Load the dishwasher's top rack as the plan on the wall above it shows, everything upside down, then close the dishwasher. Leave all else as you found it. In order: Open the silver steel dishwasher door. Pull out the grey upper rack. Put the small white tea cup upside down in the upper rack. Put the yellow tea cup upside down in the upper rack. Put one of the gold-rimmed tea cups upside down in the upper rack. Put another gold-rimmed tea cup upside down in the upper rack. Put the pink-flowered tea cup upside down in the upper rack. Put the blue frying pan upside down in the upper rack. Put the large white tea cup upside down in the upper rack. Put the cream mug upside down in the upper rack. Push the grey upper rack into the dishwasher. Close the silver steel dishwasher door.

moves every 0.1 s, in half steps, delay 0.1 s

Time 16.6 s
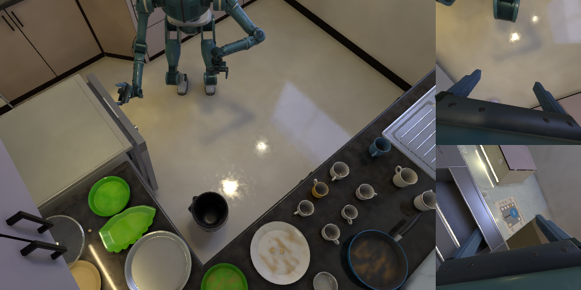C565 R350835488470427439542432560110e370852593 L494872547499600500600501500110e557825589

R572512553486496512500
R569514550488498511500
R566514549488498508500
R561514545488498508500
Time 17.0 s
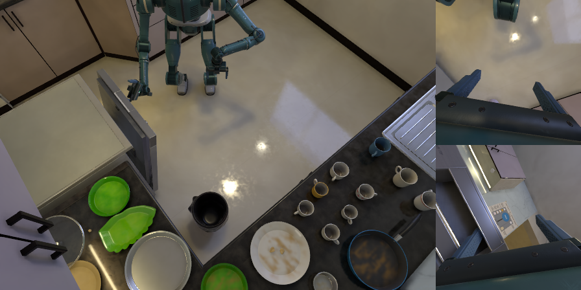C565 R362839497476421443546439565110e373854597 L494872547499600500600501500110e557825589

R549510533490496507500
R534504523494496505500
R518498513
hold
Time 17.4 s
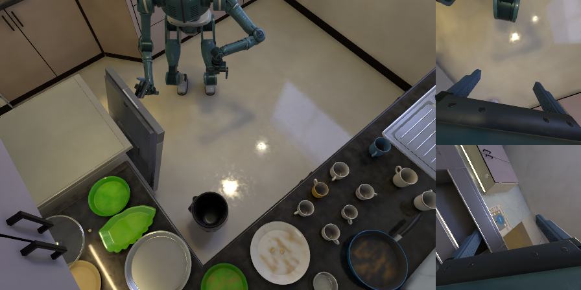C565 R371842504480418446548444568110e376856601 L494872547499600500600501500110e557825589

R504494503
R504494503496500502500
hold
hold
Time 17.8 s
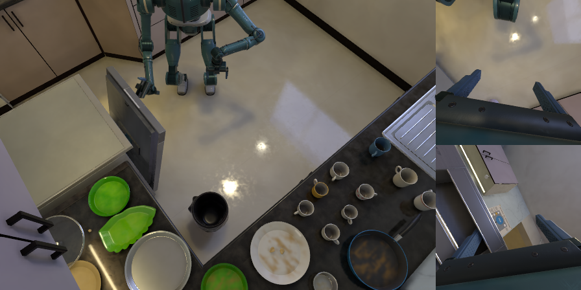C565 R372843504480418447548444568110e376856601 L494872547499600500600501500110e557825589

R505504509 L496488488494506501500
R508516516 L488474472486512503500
R513538529 L478452448473522505500
R513554538 L469436431465530507500
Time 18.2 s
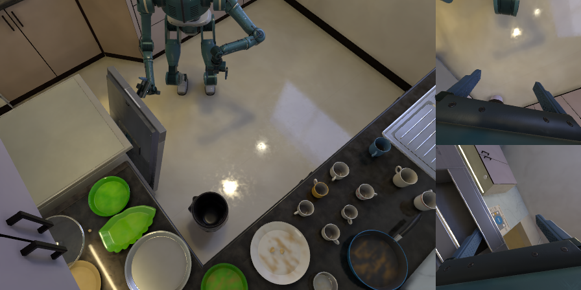C565 R374846507481417447548445569110e377857602 L492866541497599490600502491110e557824586

R509558543506502503500 L465424419459534508500
R501554540515502508460 L461418416454538508500
R488546538528504515460e462512574 L459414420456540507500
R477536534539506523460 L454410429461542507500
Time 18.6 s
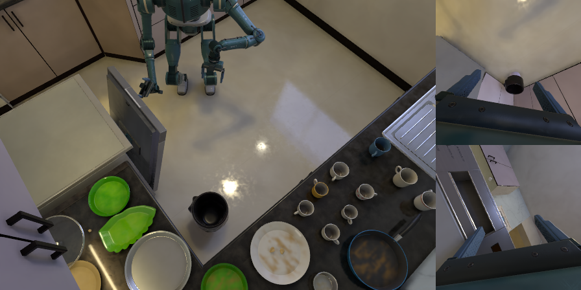C565 R374857515483421441551442564101e378858607 L485852526487593465594501467110e555821582

R470530534548508527460 L449406450470546507500
R466526534550508528460 L444402470479550507500
R464526535551508530460 L438400489486554503500
R462528535551508530460 L436396499491558500500
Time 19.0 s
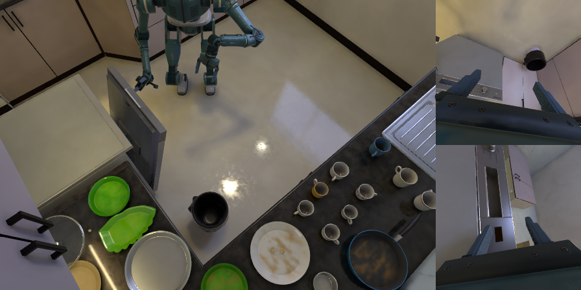C565 R367863523494447415569436535060e363857635 L472829517466583456574495433110e552814573

R462528535551508530460 L437396505492558497500
R460530536551508530460 L443396507491556496500
R461530538551508530460 L456398502484550490500
R459530539550508528467 L471400497474542484500
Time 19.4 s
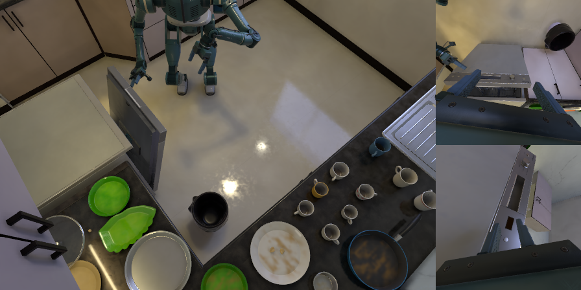C565 R359869530496477403582443510029e357851649 L461809518454582466544488411110e546806565

R459530539550508528500 L485402492464534478500
R459530539551508530500 L494402489459530474500
R459530542551508530500 L499402489457528473500
R458530544551508530500 L501402488454526472500
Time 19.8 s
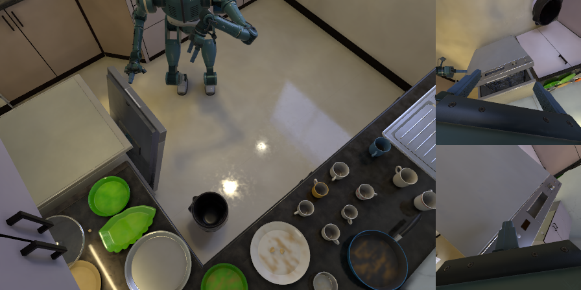C565 R351875538491513401592463487000e361847663 L458788517458579456516459410110e539793558

R458530544553508529500 L500402487454526472500
R456528545553508529500 L498402488455526474500
R454528546551510530500 L499414489461524477500
R453528549550510528500 L499430494468520483500
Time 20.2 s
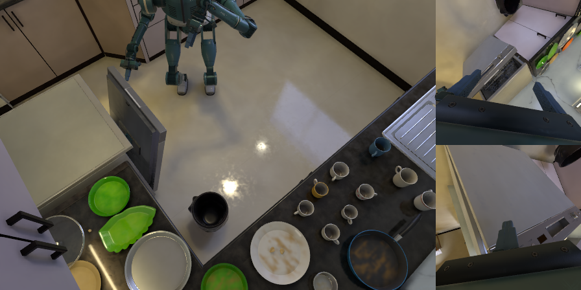C565 R341881548479546414596492472000e373848667 L458768514462569439489431428110e537779556

R453526549550510528500 L499456494480512488500
R452518547550508526500 L498478496490506494500
R447500541542508521500
R440478536531508513500 L500498500498500501500
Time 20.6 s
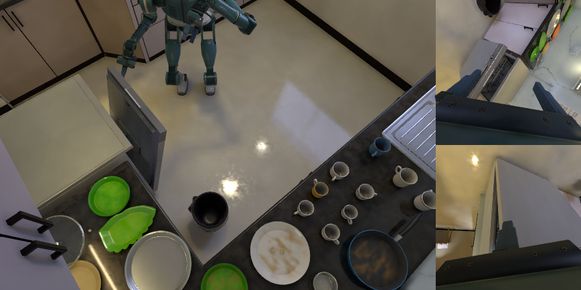C565 R329884560461569439592524469000e375850664 L458760513462564433478424439110e536773556

R432452526517508502500
R427432520506506495500
R422418515500506491500
R421416514498506488500
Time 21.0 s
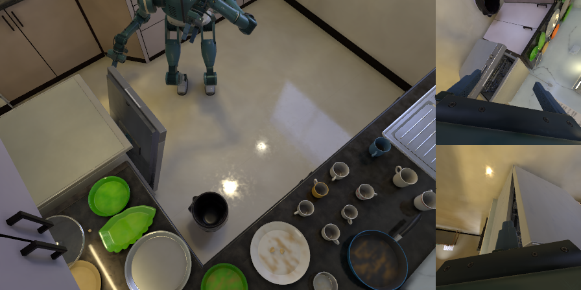C565 R314871564459573446591525466000e361847663 L458759513462564433478423439110e536773556

R421414514498506488500
R421414514499506489500
R421414514497506490500
R419412513497506490500
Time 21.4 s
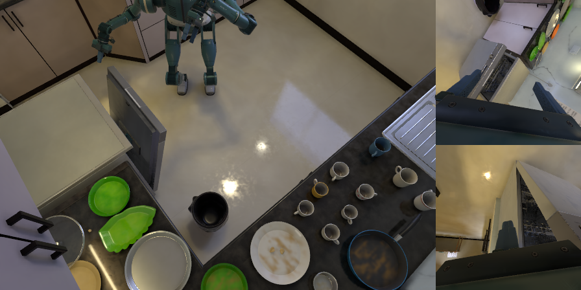C565 R297852567463576446591517461000e346840659 L458760513462564433478423439110e536773556

R420412515499506489500
R420412515499506489500
R421414514497508490500
R421414514497508490500
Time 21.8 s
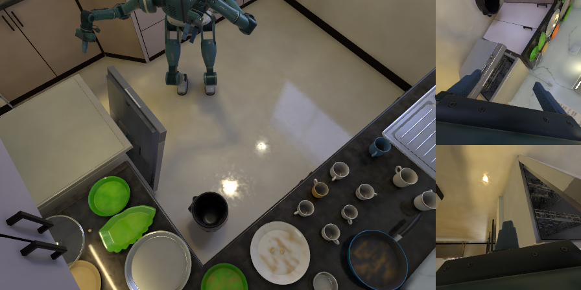C565 R282836570467578447590509458000e336834655 L458760513462564433478423439110e536773556

R423418513497506490500
R430424512497506490500
R448442509499504494500
R465462507500504496500
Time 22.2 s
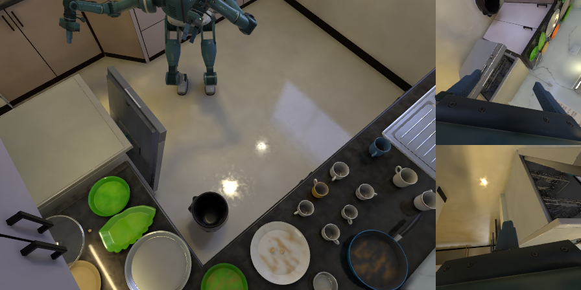C565 R267819572471579446589501454000e324823647 L458760513462564433478423439110e536773556

R484484504
R494494501
hold
hold
hold
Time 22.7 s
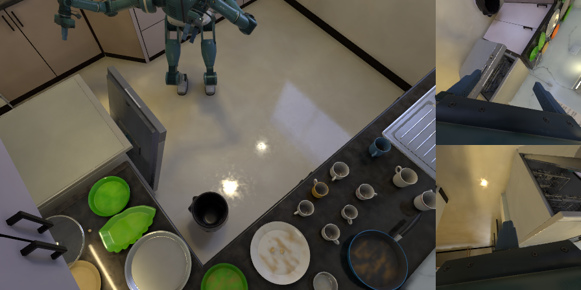C565 R264815573471579447588500453000e321819644 L458760513462564433478424439110e536773556

B501501500
B503503499
B506505498
B508508497
B510510496
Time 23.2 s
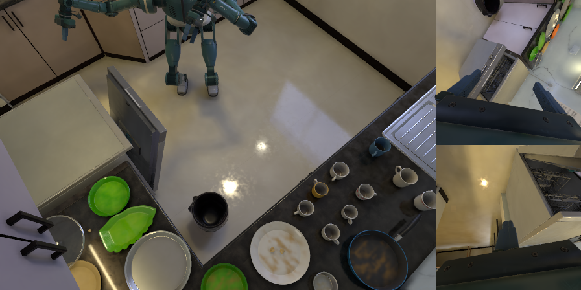C565 R265815572471579447588500452000e322819643 L458759512462564433478423439110e537773555

B512512495
B515514495
B517517494
B519519493
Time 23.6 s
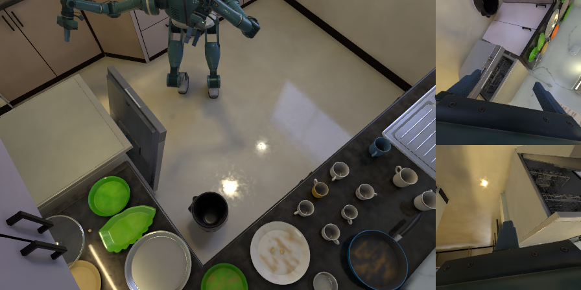C565 R269816570470579447587500451000e327819640 L462759507461564434477424440110e541773548

B521520492
B523522492
B525524491
B526526490
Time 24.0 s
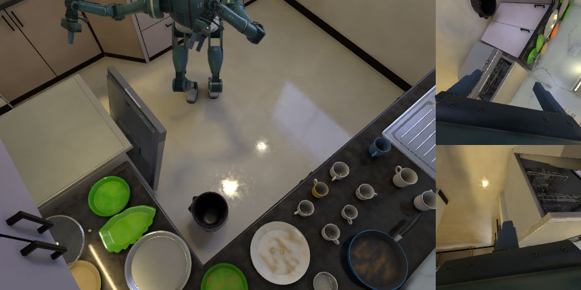C565 R276816565469579448586500449000e336819634 L467759498459564435476424440110e547773537

B528528490
B530529489
B532531488
B534532488
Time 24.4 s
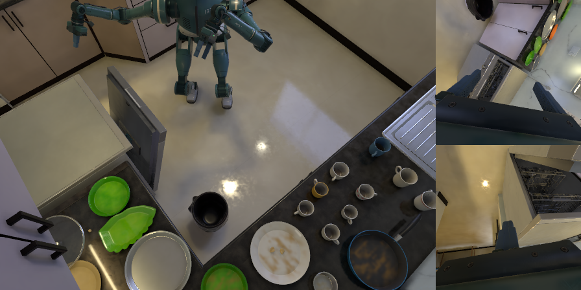C565 R286815558467579449585500447000e347819625 L475759485457564436474424441110e556773522

B535534488
B536534487
B537536486
B538537486
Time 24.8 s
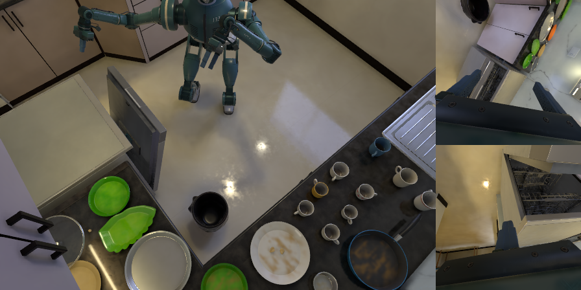C565 R297815549465579450583500444000e361819614 L483760469455564437472424442110e565773503

B539538486
B540539486
B541539485
B542540485
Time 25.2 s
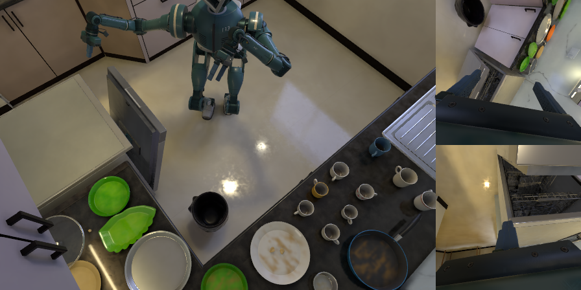C565 R309815538463579451580500440000e376819601 L492760451453564439470424443110e575773482

B542540485
B542541485
B543541484
B543541484
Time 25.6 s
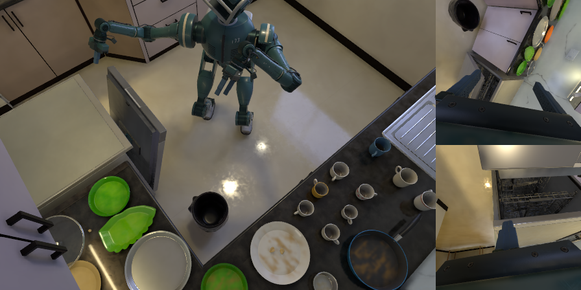C565 R321815526461579453577500437000e391819586 L500760431450564442467424445110e585773458

B543541484
B542541485
B542540485
B541539485
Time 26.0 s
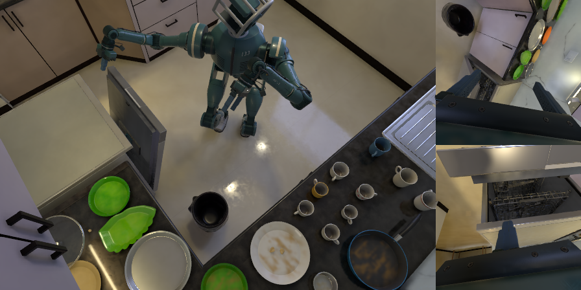C565 R334815514459579455574500433000e406819570 L508760410447564444465424446110e594773433

B541539485
B540539486
B539538486
B539537486
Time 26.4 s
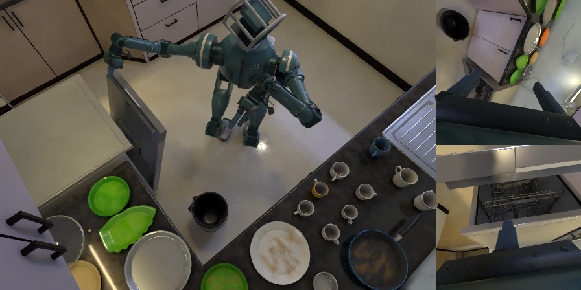C565 R345815501457579457571500430000e420819554 L514760390445564446462424448110e601773409

B538536486
B536535487
B535534487
B534533488
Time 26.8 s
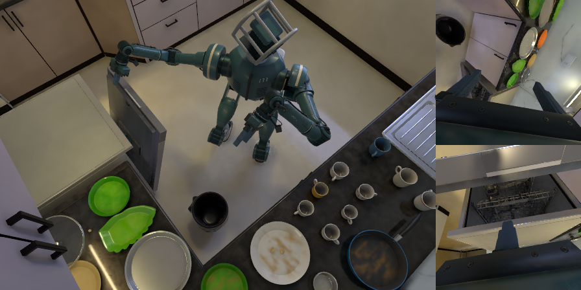C565 R356815488455579459568500427000e434819535 L520760369442564449460424449110e608773382

B532531488
B530530489
B529528490
B527526490
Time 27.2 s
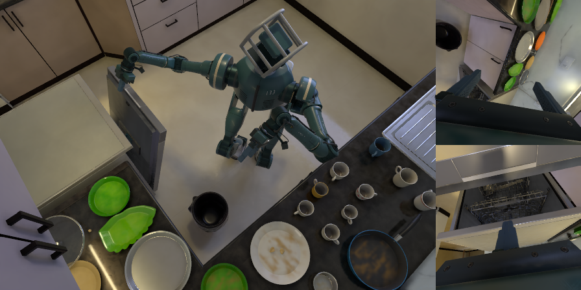C565 R363815478454579460566500425000e441819525 L523760355441564451458424451110e611773367

B525524491
B523522491
B521521492
B519519493
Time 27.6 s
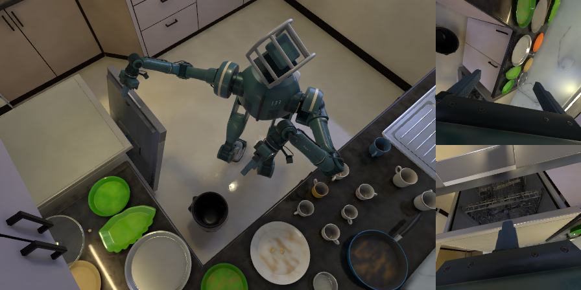C565 R369815470453579461564500423000e448819515 L526760342440564452457424452110e614773352

B517517494
B515514495
B513512495
B511510496
